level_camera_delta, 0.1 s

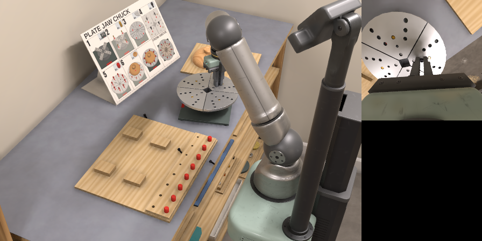R 144 1105 1529, 0 100 -1, 90 0 44, 9. Base. Camera 1205, 0 65 76, 100 0 0

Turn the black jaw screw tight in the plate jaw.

R499500500500495500515 B500500500
